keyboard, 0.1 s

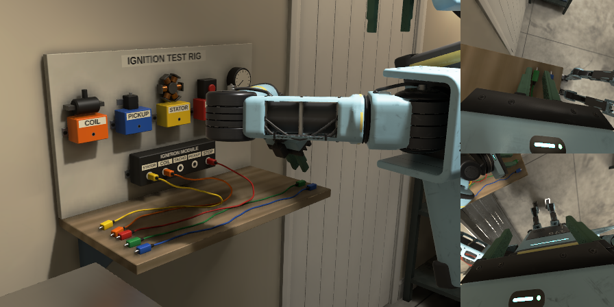R 365 29 1208, 0 100 0, 81 0 58, 110. L 188 395 1318, 42 82 40, 70 -1 -72, 22. Camera 1383, 0 26 96, 100 0 0

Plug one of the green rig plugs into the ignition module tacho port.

L> f1
